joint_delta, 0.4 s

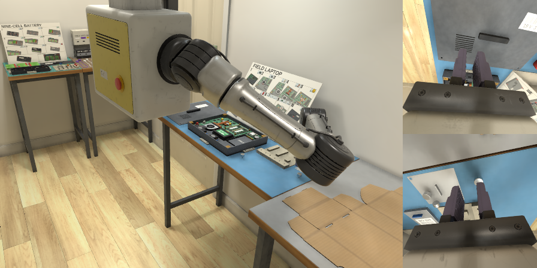R joints 38 54 -55 105 60 -88 137, 459 -326 55, 0 -2 -100, -100 8 0, 24. L joints 96 68 -122 111 83 -65 -51, 438 392 124, 0 0 -100, 100 -8 0, 15. Torso joints 377. Base. Camera -433 -840 624, 57 70 -44, 79 -62 3

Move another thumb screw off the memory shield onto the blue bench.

R573420487348506497427503 L501501500501501499499500 T499 B500500500
